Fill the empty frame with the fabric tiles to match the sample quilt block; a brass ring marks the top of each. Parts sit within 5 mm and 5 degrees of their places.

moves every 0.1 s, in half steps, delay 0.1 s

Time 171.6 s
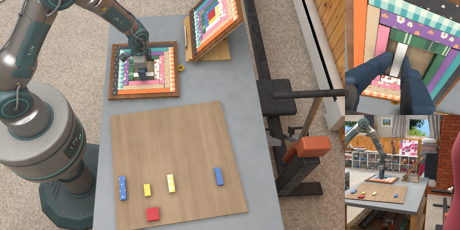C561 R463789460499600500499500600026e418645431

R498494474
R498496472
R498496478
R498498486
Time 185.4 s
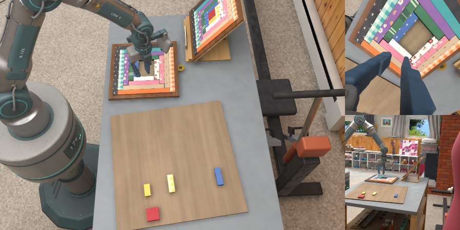C561 R468772448497600499587503549028e413637421

R552494407499432497500
R550496408500432497500
R552498408500430497500
R553498408501430497500
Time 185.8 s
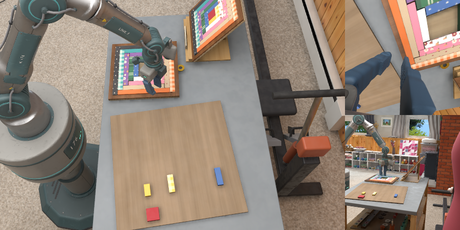C561 R480771428499600499552501585028e417637411

R552498408501432497500
R550496408501432497500
R549498407500432500500
R552498407500432500500
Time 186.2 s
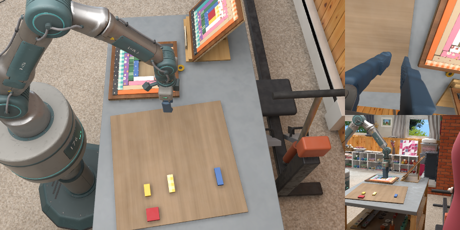C561 R491771408500600501503499600028e422639401

R552498408500432500500
R550496409500432500500
R551496409500432500500
R552498409500432500500
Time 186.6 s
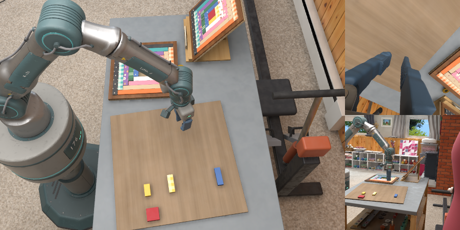C561 R503771389498600503454497589028e429645392

R551498409500432500500
R550498409500432500500
R550498408500432503500
R549498409500432503500
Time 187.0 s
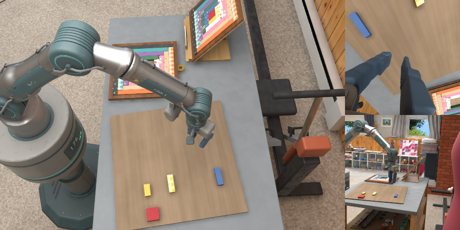C561 R514771369496600503416495555028e436653382

R550498410498432501500
R545498415498436501500
R540498423498444501500
R536500436498456500500
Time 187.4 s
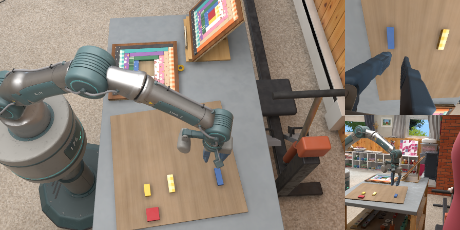C561 R525771350493600501401493509028e444665373

R528504449498468500500
R517512469498482500500
R505514484
R500508498
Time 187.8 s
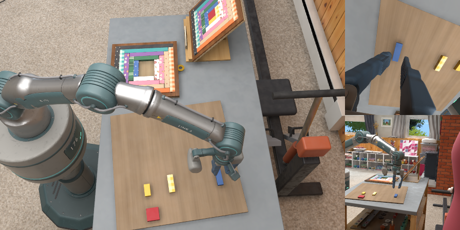C561 R530773341492600499401492489028e449676367

R498500502500500498500
hold
hold
hold
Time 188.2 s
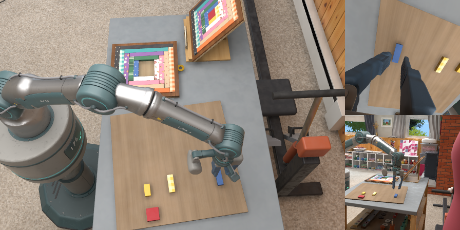C561 R530774340493600500401493489028e449677367

hold
R498496504
R499496506
hold
R498498502
hold
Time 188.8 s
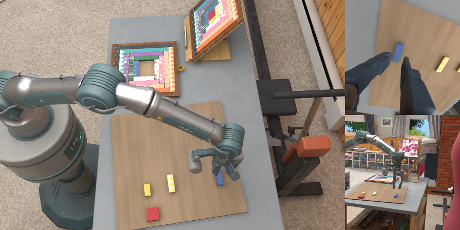C561 R531774341493600500401493489028e449677367

hold
R498516500
R498534500
R498548502
R496548502
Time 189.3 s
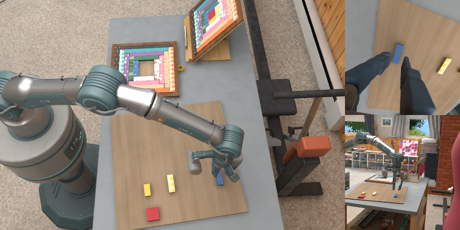C561 R531778341493600500401493489028e450679367

R498542502
R498532500
R500522502
R500512502
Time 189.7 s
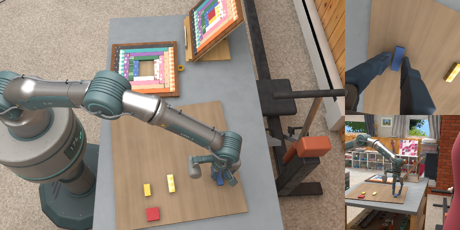C561 R531788341493600500401493489028e452683366

hold
R498500502
hold
hold
R498496500500500500486
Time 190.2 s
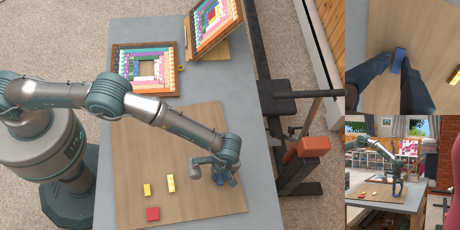C561 R531790341493600500401493489028e452685366

hold
hold
R496500502
R496496502
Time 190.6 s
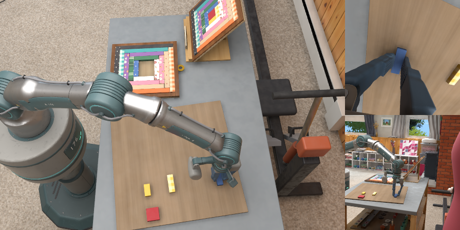C561 R531789341493600500401493489020e452685366

R496480502500500500493
R495460507500498500504
R482450530500490500500
R469454559498482500500
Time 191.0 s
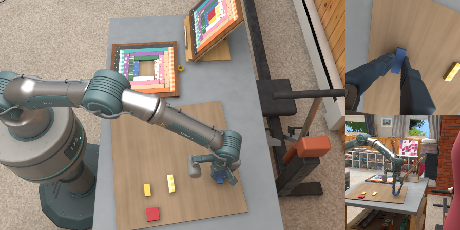C561 R530785342493600500401493487019e451682367

R458468581498474500500
R452482591500470502500
R448492592501468502500
R448496593502468501500
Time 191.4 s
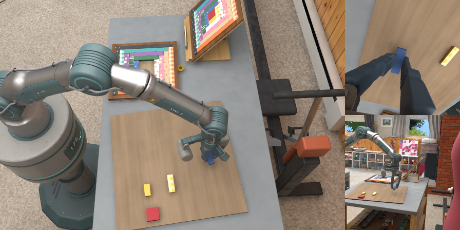C561 R521779359494600497405493468019e446667375

R447498593502468501500
R449498593500468500500
R451498594500468500500
R450496594502468501500
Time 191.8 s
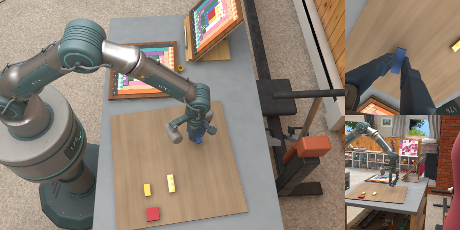C561 R511779379495600496416493446019e440656386

R448496593502468501500
R447498593502468501500
R447498592501468501500
R450496592501468501500
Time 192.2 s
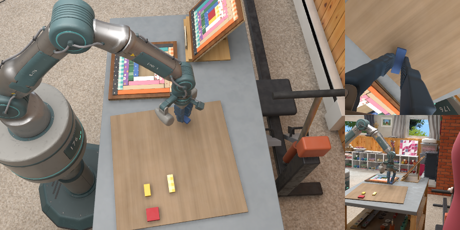C561 R500779399496600495431493428019e434650397

R450496592501468502500
R450498592501468502500
R447498592503468501500
R448496592502468499500
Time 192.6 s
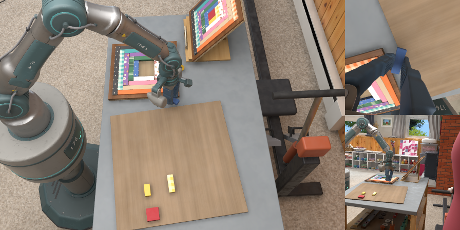C561 R488779422497600494453493412019e427645410

R449496592502470499500
R449498593503470501500
R449498590501468502500
R448498590501468502500
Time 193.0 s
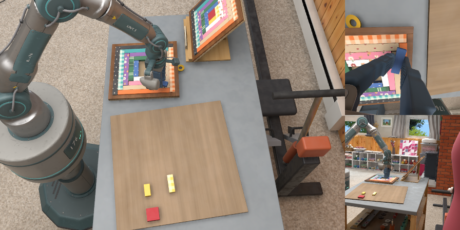C561 R479779439498600493472493404019e422643418

R450498589502470500500
R452498584502472500500
R460502570502476502500
R470506554502482502500
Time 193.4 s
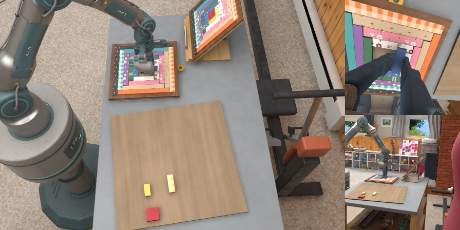C561 R469779458500600493494493400019e417642428

R481512533
R490514516502498500500
hold
R498500500
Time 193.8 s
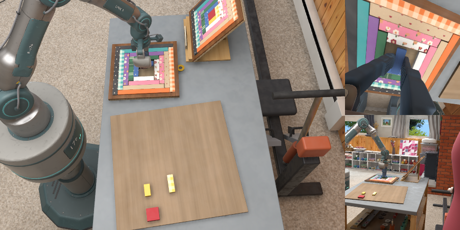C561 R466782465500600494500494400019e416644433

hold
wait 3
R498498494
hold
hold
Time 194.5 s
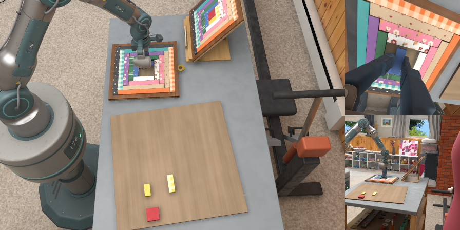C561 R466783464500600494500494400019e416644433

hold
R498504506504500492500
R498512514506500486500
R498514510506498488500
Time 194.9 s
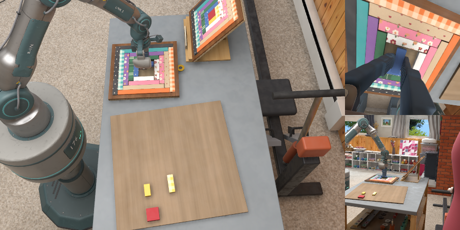C561 R466783465502600495500495400019e416644433

R498510502
R496506498
R496504498
R496510498498502508500
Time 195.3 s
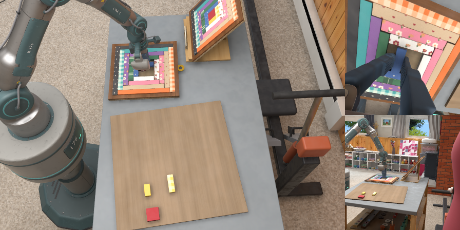C561 R466786466507600497501497400019e416645434

R498514498500502514510
R498510498500500510506
R498502498
hold
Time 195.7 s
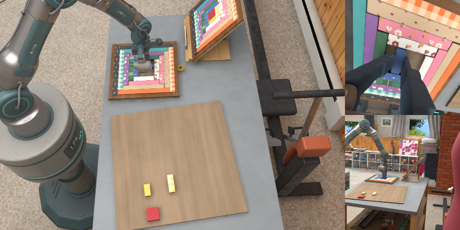C561 R466789466500600497500497400021e419647435

R498496500502500500500
R498492498510500500500
R498488500516500500500
R498490510512500500500
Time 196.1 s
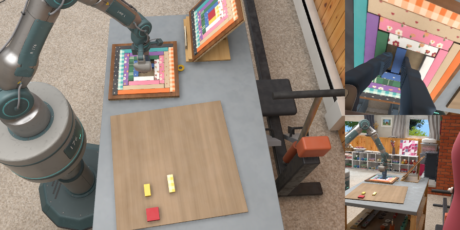C561 R465788466500600500500500400025e419647434

R498494524
R498498526
R498496520
R498496512
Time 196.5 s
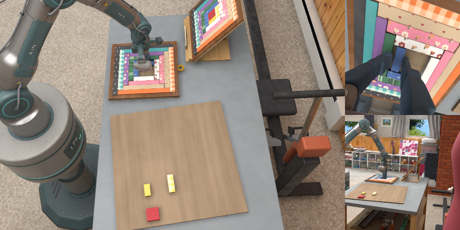C561 R465788470500600505500505400025e418647434

R498498506
hold
hold
R498496496
R498492492
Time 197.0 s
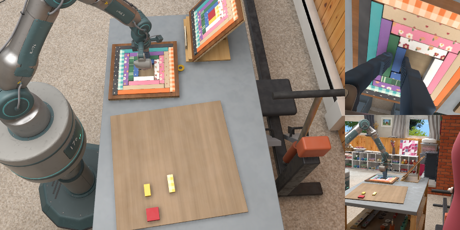C561 R465787472500600505500505400025e418647435

R498474490
R498454486500502500503
R502440464500512500500
R508438436498522500500
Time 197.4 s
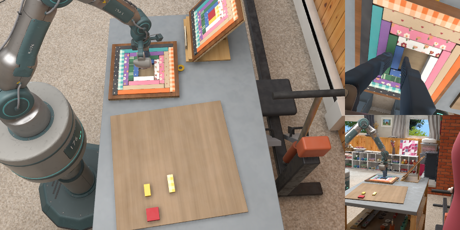C561 R466783470500600505500505400025e416644432

R513450410498530500500
R514468397498534500500
R515482389496534501500
R516490389496534501500
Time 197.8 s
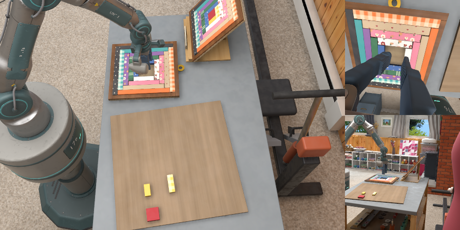C561 R468773453501600504479504402028e412636421

R517494388496534501500
R516498387494534502500
R515498385494536502500
R515498386496536502500
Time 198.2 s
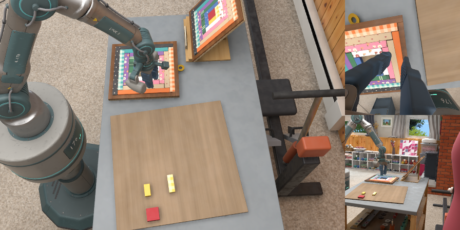C561 R472771429500600502455502410028e413634410

R515498387496534500500
R515498386496534501500
R516498387496534501500
R515498386497534503500
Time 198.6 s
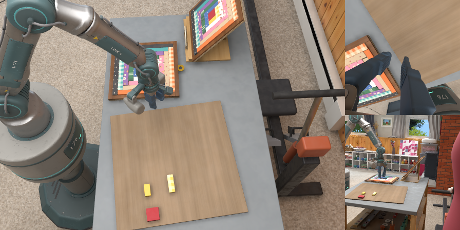C561 R476771405499600500434500425028e415634399

R515498387496534501500
R516498386496534502500
R517500387496536502500
R516500388496536502500
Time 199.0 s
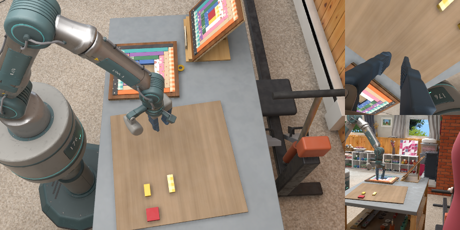C561 R479771381498600499417498444028e417636388

R515498388496534502500
R516498387496534503500
R516498390497534503500
R515500395497532503500
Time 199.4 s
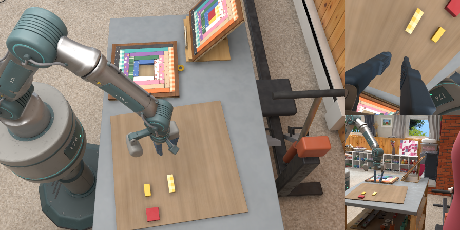C561 R483771357495600499406495468028e421639377

R512502412498526501500
R509506430498520502500
R505510456
R503514478498504500500
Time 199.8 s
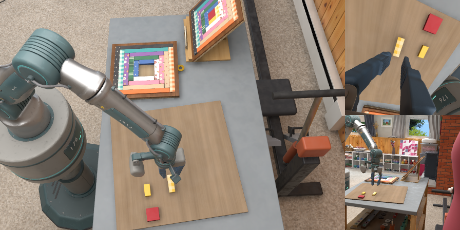C561 R486772338493600500401493487028e424645367

R501510494
hold
hold
hold
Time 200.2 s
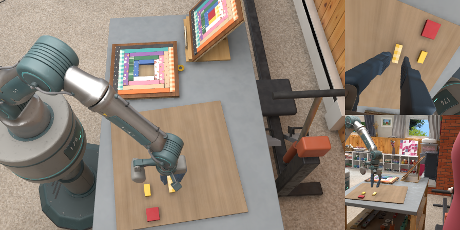C561 R487774335493600499401493489028e425647365

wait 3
R500498504
hold
hold
R498496502
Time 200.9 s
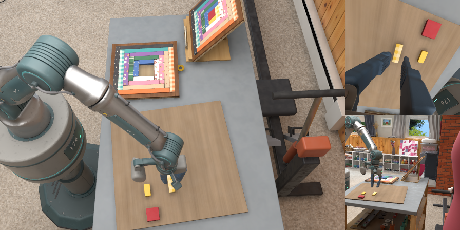C561 R487775335493600499401493489028e426647365

hold
R498508502
R500526502
R500540502500498500500
R500544502
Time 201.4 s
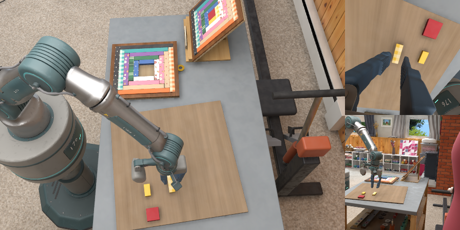C561 R487777335493600499401493489028e427648364

R498542502
R498536502
R500528502
R500518502
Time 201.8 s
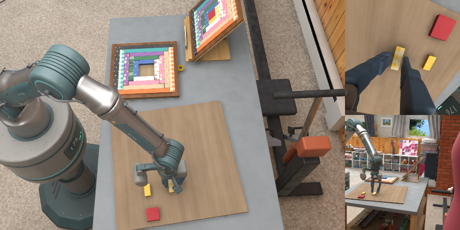C561 R487787336493600499401493488028e431653363

R500508502
hold
R500498500
hold
hold
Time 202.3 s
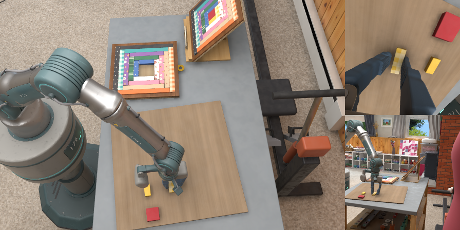C561 R487790335493600499401493488028e432655362

R498496502500500500486
hold
hold
hold
hold
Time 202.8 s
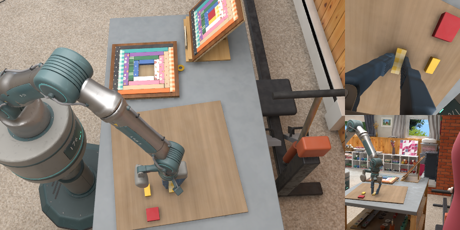C561 R487789335493600499401493488020e432655362

R500500502500500500493
R500488502500500500504
R498470502
R494454519
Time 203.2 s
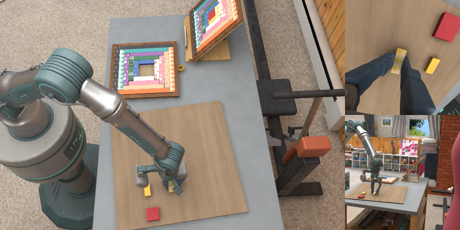C561 R487789335493600499401493488020e432654362

R487452553500502500500
R482464582
R480480598500502500500
R478490604
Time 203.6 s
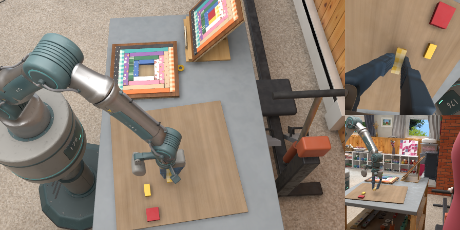C561 R485780345493600499401493489020e427647369

R478494606502502500500
R476498606502504500500
R477498606
R476498606502502500500
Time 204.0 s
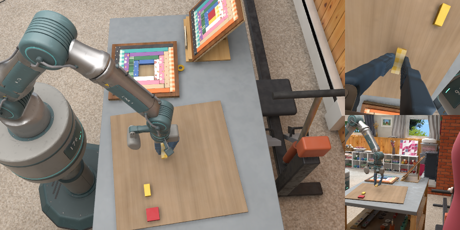C561 R481779367493600498401493491020e425642381

R477498604502502500500
R477498604502502500500
R477498605502502500500
R478498607502504500500
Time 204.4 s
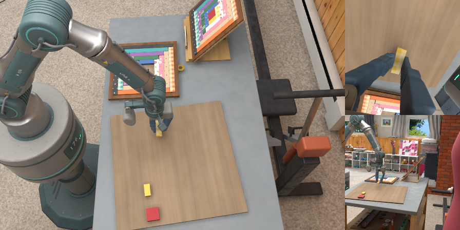C561 R476779390493600498400493493020e422639392

R476498607
R477498605504502498500
R478498605504502498500
R478498603502504500500
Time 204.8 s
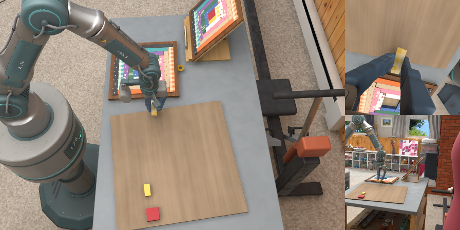C561 R472779412494600499400494495020e420638404

R478498605
R477498605502502500500
R476498605504502500500
R476498601504502500500
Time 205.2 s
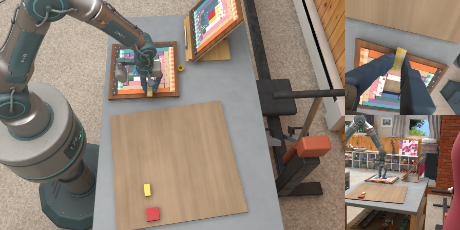C561 R467779435494600498400494497020e417638415

R479498597502502500500
R481500589502502500500
R484502576502502500500
R489508552
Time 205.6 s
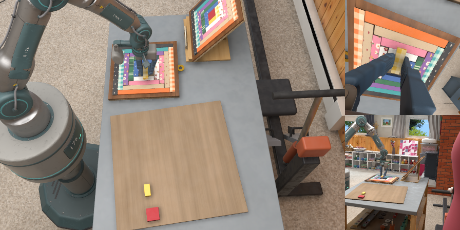C561 R463780456494600499400494499020e415641426

R494514526
R496512510
hold
hold
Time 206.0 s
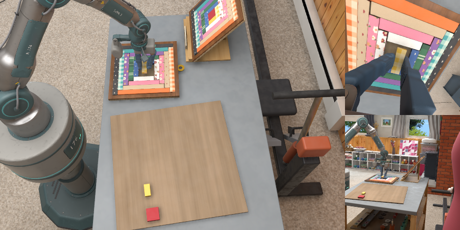C561 R461782464494600499400494499020e416643431

R498498498
hold
hold
hold
R498496496
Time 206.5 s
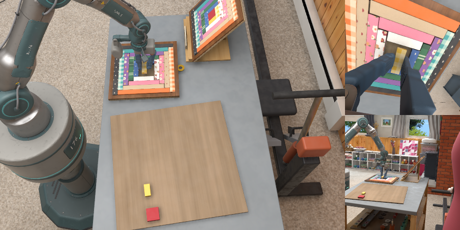C561 R461783464494600500400494499020e416643431

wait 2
R498498498
hold
R500500498
R506508498500500498500
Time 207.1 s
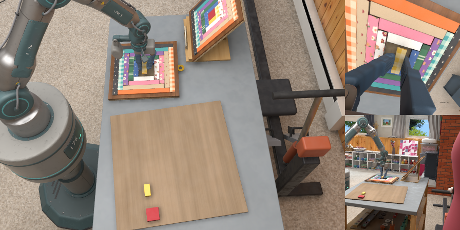C561 R461783463494600500400494499020e416643431

R510516498500500496500
R506520498
R500518498
R498514498
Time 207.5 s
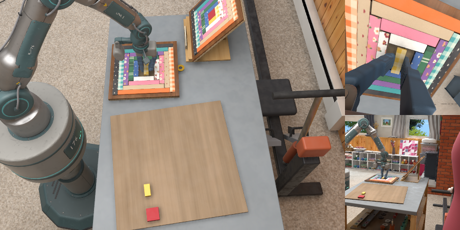C561 R463786463495600499400495499020e418645432

R498510500500500498510
R498504500500500500505
hold
R500500498
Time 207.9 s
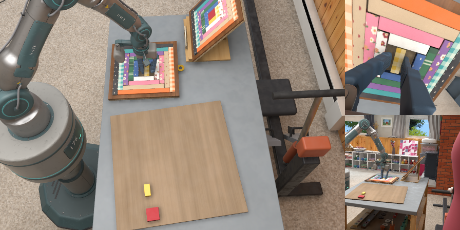C561 R463789463496600499400496499028e419647433

R498498498500500498500
R496492498500500488500
R498488498502500480500
R510488500502500486500
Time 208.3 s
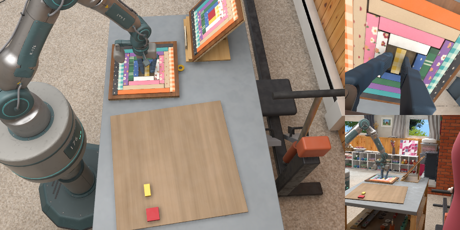C561 R463789463499600499400499499025e418646433

R524494500
R528498498
R520498498
R510496498
